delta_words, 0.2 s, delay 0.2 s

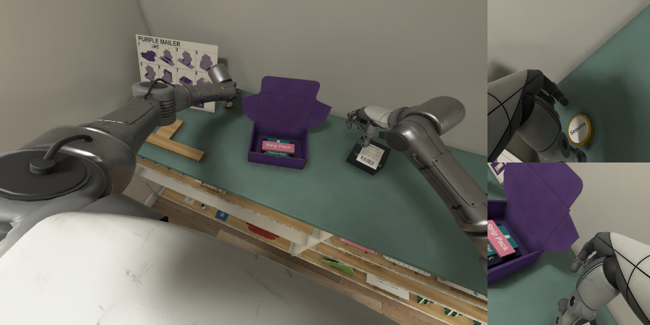R 376 497 428, -2 100 9, -25 -9 96, 29, tips 15 19 123, 16 83 124, 7 47 80, -11 43 71. L -78 660 807, -15 99 5, -31 0 -95, 53, tips 11 -4 134, 16 -98 136, 6 -47 80, -11 -44 71. Base. Head 24 57. Camera 700, 0 84 54, 100 0 0

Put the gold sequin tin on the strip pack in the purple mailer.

R right 0 open 1t500500500i500500500m500499499r500500500 L left 2 down 26 away 5 close 9t501494497i500508496m500500500r499500500 B500500500
